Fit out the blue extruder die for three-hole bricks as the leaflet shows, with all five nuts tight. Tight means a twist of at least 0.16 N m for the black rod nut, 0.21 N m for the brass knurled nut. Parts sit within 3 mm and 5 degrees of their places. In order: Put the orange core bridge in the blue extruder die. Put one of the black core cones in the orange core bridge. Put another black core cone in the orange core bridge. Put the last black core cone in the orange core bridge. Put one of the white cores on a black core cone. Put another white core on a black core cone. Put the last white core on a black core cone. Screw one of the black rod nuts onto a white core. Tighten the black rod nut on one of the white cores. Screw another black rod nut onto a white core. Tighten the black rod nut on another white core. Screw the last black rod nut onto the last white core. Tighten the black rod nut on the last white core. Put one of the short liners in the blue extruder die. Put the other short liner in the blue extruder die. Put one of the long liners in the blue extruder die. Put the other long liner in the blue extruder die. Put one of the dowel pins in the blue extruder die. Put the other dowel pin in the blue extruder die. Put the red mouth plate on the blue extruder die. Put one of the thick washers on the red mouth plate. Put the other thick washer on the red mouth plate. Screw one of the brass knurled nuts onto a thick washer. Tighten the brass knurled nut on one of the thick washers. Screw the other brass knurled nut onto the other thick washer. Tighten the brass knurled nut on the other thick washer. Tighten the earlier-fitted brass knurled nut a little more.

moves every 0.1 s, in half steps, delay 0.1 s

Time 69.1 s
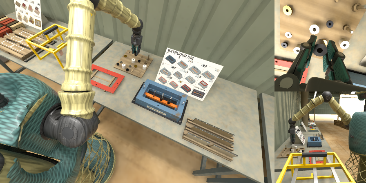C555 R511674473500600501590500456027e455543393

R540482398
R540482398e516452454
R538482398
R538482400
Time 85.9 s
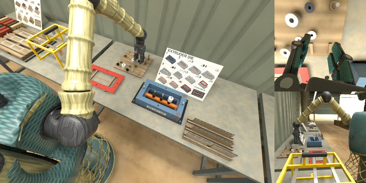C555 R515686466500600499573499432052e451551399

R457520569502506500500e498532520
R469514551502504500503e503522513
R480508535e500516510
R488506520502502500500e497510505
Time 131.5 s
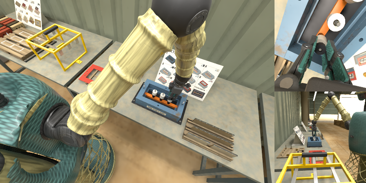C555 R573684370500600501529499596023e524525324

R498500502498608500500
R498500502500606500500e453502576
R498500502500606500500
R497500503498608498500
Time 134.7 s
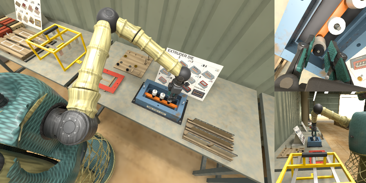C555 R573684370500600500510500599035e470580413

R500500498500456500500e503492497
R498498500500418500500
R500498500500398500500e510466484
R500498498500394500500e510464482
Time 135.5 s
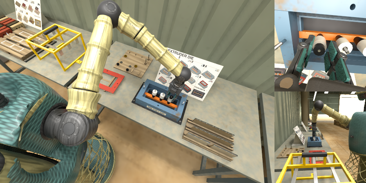C555 R573684370500600500416500554035e474569408

R500498500500394500500e517454469
R500498500500396500500
R498498500500394500500e520454465
R500498500500394500500
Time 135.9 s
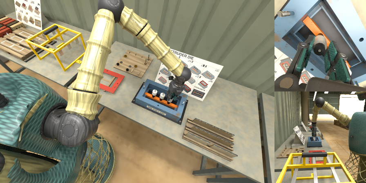C555 R573684370500600500405500468035e479557399

R500498500500396500500e525450458
R500498500502394500500e528448453
R498498500500394500500
R498498500500394500500
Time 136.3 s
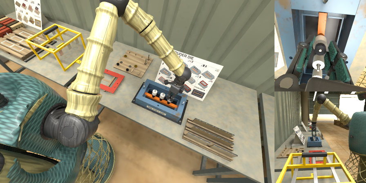C555 R573684370500600500456500410035e485546389

R498498500500394500500e536448436
R500498500500394500500
R500498500500394500500e541456431
R500498500502396500500
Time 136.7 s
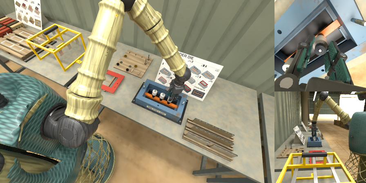C555 R573684370500600499533499406035e494535375

R500498500500396500500e544462426
R500498498500396500500e542470429
R498498500500394500500
R498498500500394500500
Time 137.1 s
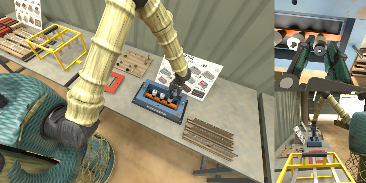C555 R573684370500600500585500448035e501530363

R500498500500396500500e543482431
R500500500500396500500
R498500500500396500500e543490431
R498500500500396500500
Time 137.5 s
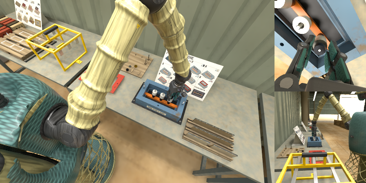C555 R573684370500600500594500534035e513525343

R500498500500396500500e541496433
R500498500500394500500
R500498500500396500500e541504431
R498500500500396500500
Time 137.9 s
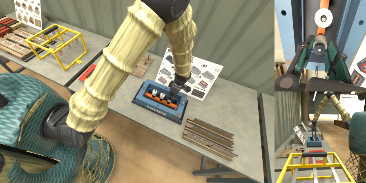C555 R573684370500600500542500591035e522525328

R498498500500396500500e541512431
R500498500500402500500
R500498500500438500500
hold
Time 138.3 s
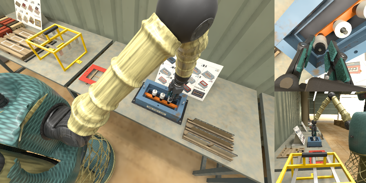C555 R573684370500600500471500596035e530528315

R498500502500498500500
R498500502500500500465
hold
hold
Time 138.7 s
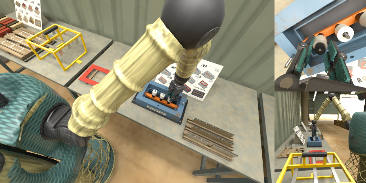C555 R573684370500600500467500594023e530528315

hold
hold
hold
R500498500500546500500e476490538
R500498500500592500500
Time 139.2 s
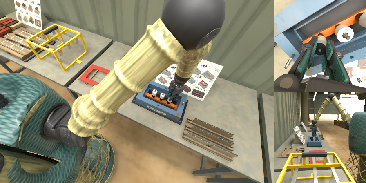C555 R573684370500600501470499595021e529527317

R500500500498608500500
R498500500498610498500
R498500500500610498500
R498500500498610500500e452496580
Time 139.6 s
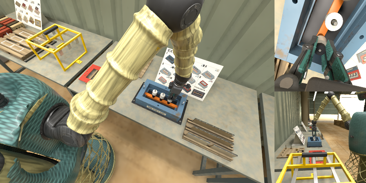C555 R573684370500600501548499588021e520525332

R498500500498608500500
R498500500498608500500e452506580
R498500500500608500500
R498500502500608500500e450516581
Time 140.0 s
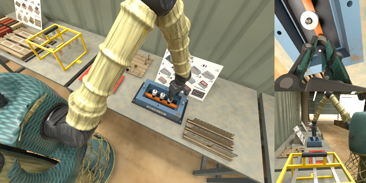C555 R573684370500600501594500535021e513525344

R498500502498608500500
R498500502498608500500
R498500502498608500500
R498500500500606500500e452534582
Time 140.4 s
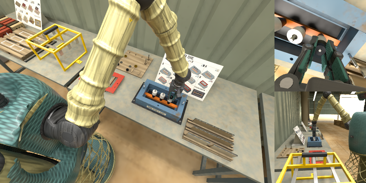C555 R573684370501600500585500447021e500530364

R498500502500608500500
R498500502498608500500
R498500502500606502500e455552576
R498502500500608500500
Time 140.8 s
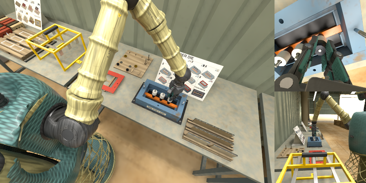C555 R573684370501600500531500405021e492537377

R498502500498610500500
R498502502498608500500e464558564
R498502502498608500500
R498502500500608500500e470558553
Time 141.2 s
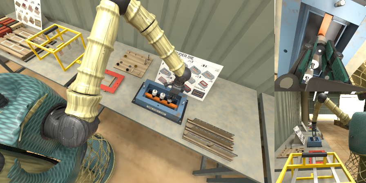C555 R573684370500600500443500418021e482551394

R498502500500608502500
R498502500500608502500e474556544
R498502500498608502500
R496502501498608500500e480550535
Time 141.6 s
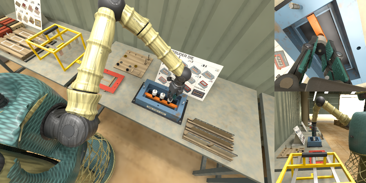C555 R573684370500600500401500484021e476563403

R496502499500610500500e483548531
R496502499500606500500
R498502502500594502500e489538522
R498502502500578502500
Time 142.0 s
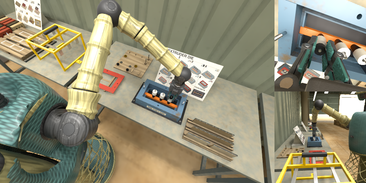C555 R573684370500600500418500558022e473572409

R496502499500560500500
R496502499500542500500e492516509
R496500499500524500500
hold
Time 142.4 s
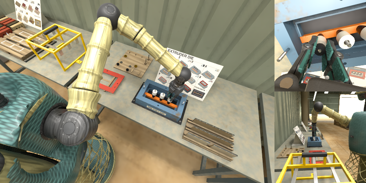C555 R573684370500600500447500585022e472576411

hold
R496500501500528502500
R496500501500550502500e496516507
R496500501500540502500
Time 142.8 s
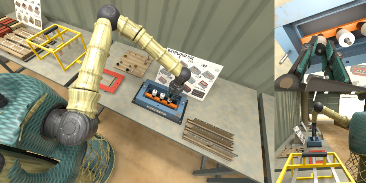C555 R573684370500600500460500592023e471577412

hold
hold
hold
R498500500500526500500
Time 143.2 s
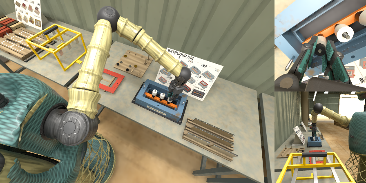C555 R573684370500600500471500596022e471578412

R496500499500548500500e496516507
R496500499500536500500
hold
R498500502500502502500
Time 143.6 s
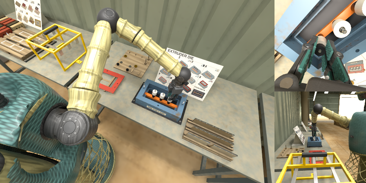C555 R573684370501600500494500600021e470581413

hold
hold
R496500499502526500500
R496500499502550500500e499512504
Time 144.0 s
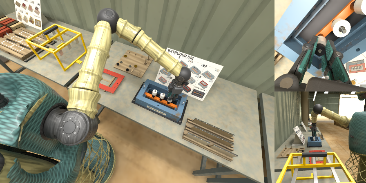C555 R573684370500600500497500600021e470581414

R496500499500538502500
R498500502500514502500
hold
hold
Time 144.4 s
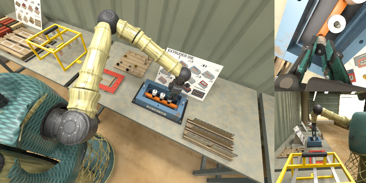C555 R573684370500600500519500598021e470583414

R496500499500500500513
hold
hold
hold
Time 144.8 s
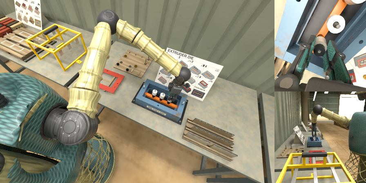C555 R573685370500600500519500598034e469583414

R500498498500494500500
R500498500500460500500e505490495
R500498500500424500500
R498498500500408500500e509468486
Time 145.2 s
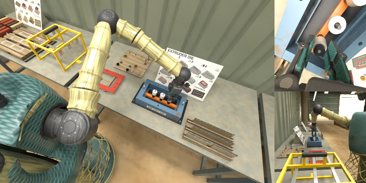C555 R573684370500600500507500600034e470582414

R498498500502406500500e509468486
R500500500500406500500
R500500500500410500500e512468482
R500498500500444500500
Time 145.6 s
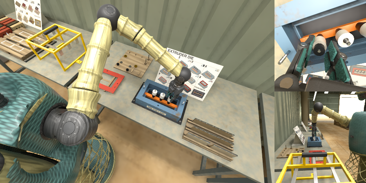C555 R573685370500600500435500576034e473573410

R498498500500480500500
hold
R498500500500500500466
hold
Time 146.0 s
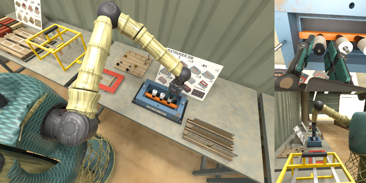C555 R573684370500600500423500564034e473572409

hold
hold
hold
hold
R498498502500524500500
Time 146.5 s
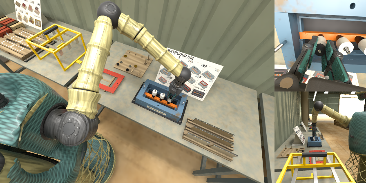C555 R573684370500600500423500564021e473572409

R498498502500546500500e494518509
R498498502500556500500
R496500501500554500500e494522511
R496500501500536500500
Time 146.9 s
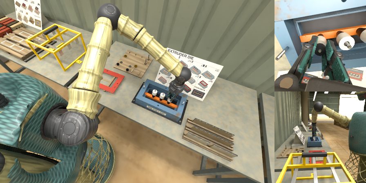C555 R573684370500600500442500582022e472575410

hold
hold
R498500502500532500500
R498500502500562500500e496522509
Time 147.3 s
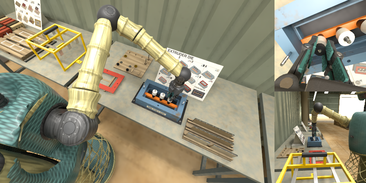C555 R573684370500600500457500590023e471577412

R496500501500574500500e494526511
R498500502502568500511e494524511
R498500502502544500500
hold
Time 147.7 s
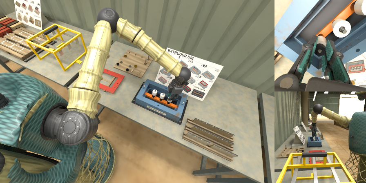C555 R573684370500600501504499600027e470581414

hold
R500498498500494500500
R498498498500460500500
R498500500500424500500e506480491
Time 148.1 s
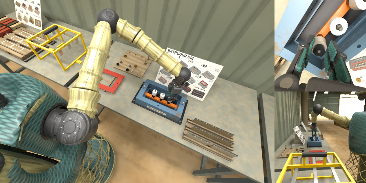C555 R573684370500600501502499600034e470580413

R498498500500406500500
R500498500500404500500e510468484
R500498500500402500500
R500498500500410500500e510468484
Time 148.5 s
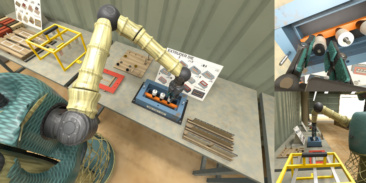C555 R573685370500600500438500578034e473573410

R500498500500444500500
R498500500500480500500
hold
R500498500500500500466
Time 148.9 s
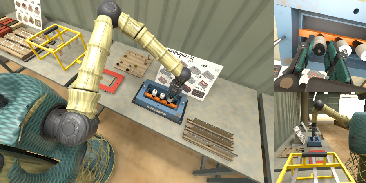C555 R573684370500600500415500553034e473571408

hold
hold
hold
hold
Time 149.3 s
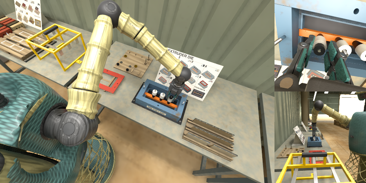C555 R573684370500600500415500553034e473571408

hold
R498500500
hold
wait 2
R498500502500524500500
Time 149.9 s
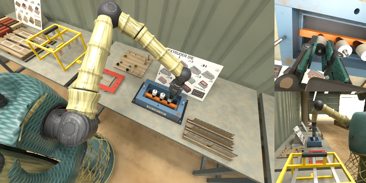C555 R573684370500600500415500553022e473571408

R498500502500548500500e494520511
R496500501500558500500
R496500501500556500500e494522511
R498500502500536500500
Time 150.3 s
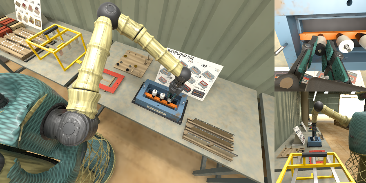C555 R573684370500600500433500574022e472574410

hold
hold
R498500502500502500514
hold
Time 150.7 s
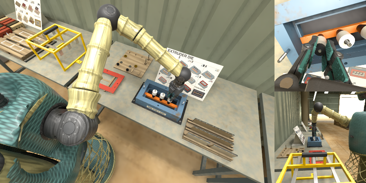C555 R573684370500600500445500584021e472576411

hold
R498498500
R498496498
R498484500
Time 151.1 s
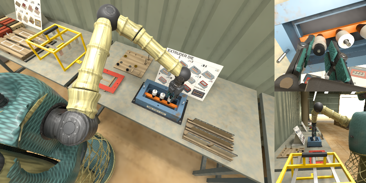C555 R573684370500600500446500584036e471575411

R498468502
R495444505500496500500e479474492
R487430512500488500500e465468491
R467436530500470500500e443466490
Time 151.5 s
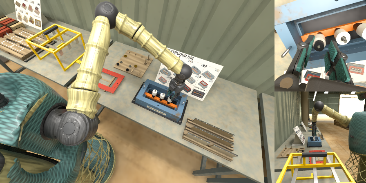C555 R572676371500600500444500583036e467570409

R445458550500452500500e424470492
R431484567500440500500e415476494
R425502574500434500503e418476491
R423510574500430500500e433444469
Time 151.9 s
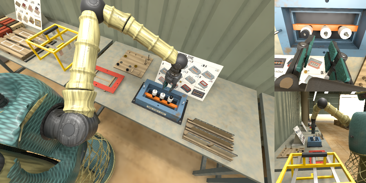C555 R560669382501600500418501557036e450564408

R421508573500430500500e455410443
R421504573500430502500e476396428
R421506575500430502500e492400423
R425508576500430500500e510410424
